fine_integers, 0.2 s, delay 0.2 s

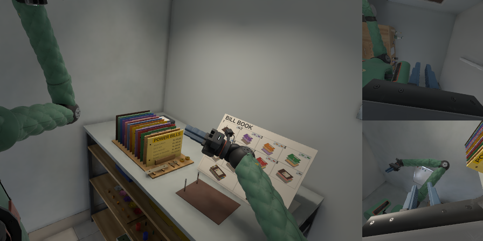R 686 59 283, -45 85 27, 41 47 -79, 25. L 327 297 703, 1 -100 10, -10 10 99, 14. Base. Camera 139 -436 605, 67 65 -36, 72 -68 10
68576,5900,28310,-11049,-6803,-1117,2533,32652,29705,70251,14704,-648,857,1387,0,0,0

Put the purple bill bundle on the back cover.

68590,5910,28311,-11047,-6806,-1117,2533,36824,28221,68896,15701,89,1260,1387,-3,-16,1
